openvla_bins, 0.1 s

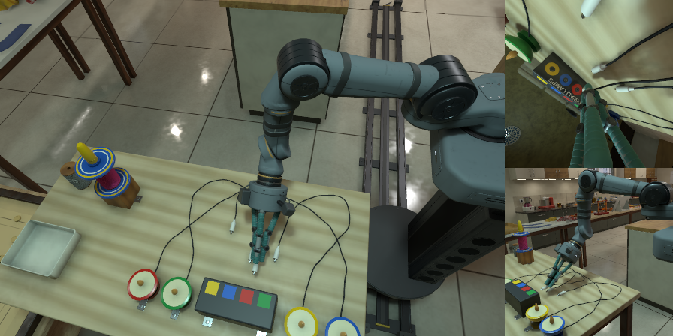R 13 236 808, -14 98 14, 23 -10 97, 10. Base. Camera 855, -7 -56 -83

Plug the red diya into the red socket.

127 133 126 128 128 128 0 128 128 128
